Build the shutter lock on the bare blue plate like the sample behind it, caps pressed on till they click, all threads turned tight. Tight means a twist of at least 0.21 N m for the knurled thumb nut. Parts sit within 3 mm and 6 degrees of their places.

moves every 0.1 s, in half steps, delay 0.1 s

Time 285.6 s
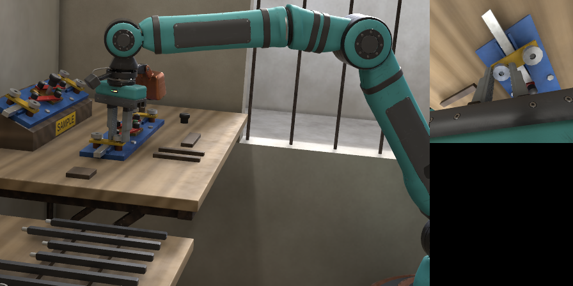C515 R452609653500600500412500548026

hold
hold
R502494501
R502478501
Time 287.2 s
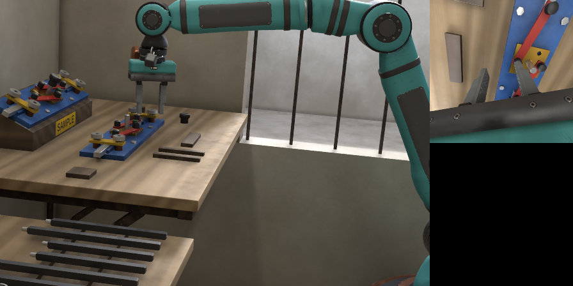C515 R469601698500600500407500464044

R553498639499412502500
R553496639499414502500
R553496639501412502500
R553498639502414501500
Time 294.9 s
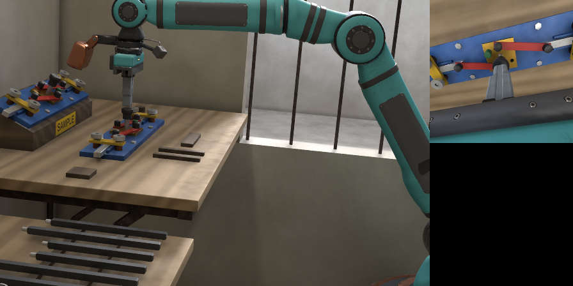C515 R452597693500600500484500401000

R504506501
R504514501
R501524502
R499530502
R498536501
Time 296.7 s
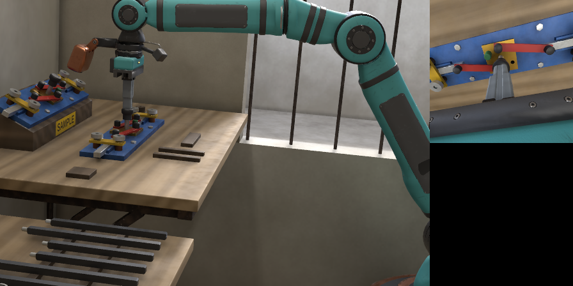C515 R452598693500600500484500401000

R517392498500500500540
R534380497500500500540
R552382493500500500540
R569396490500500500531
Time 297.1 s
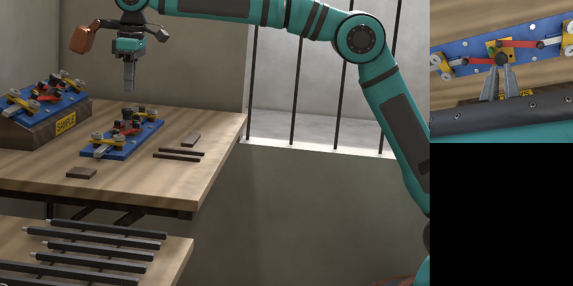C515 R455583693500600500484500401032

R578412488
R574434489
R560454492
R539472494
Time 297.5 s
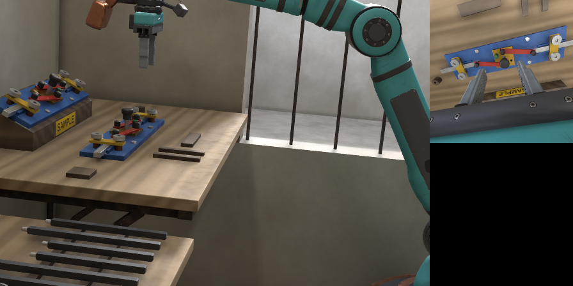C515 R466569691500600500484500401052

R521486498
hold
hold
hold
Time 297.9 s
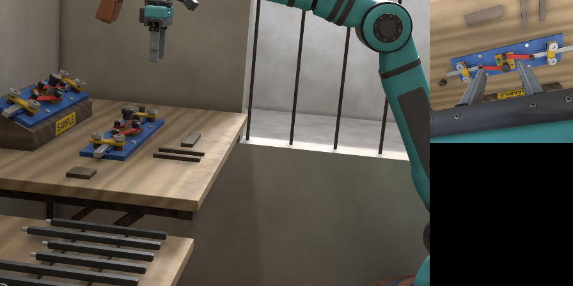C515 R469567690500600500484500401052

hold
hold
hold
hold
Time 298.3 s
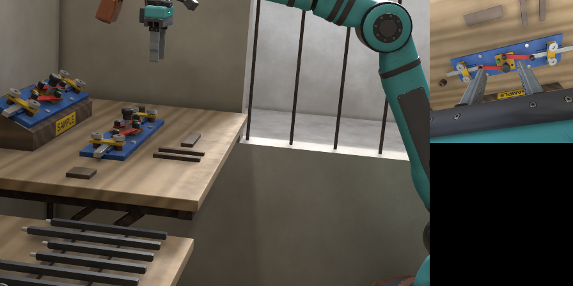C515 R469567690500600500484500401052

hold
hold
hold
hold
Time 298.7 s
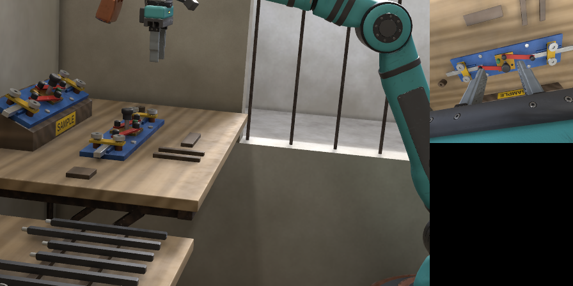C515 R469567690500600500484500401052

done
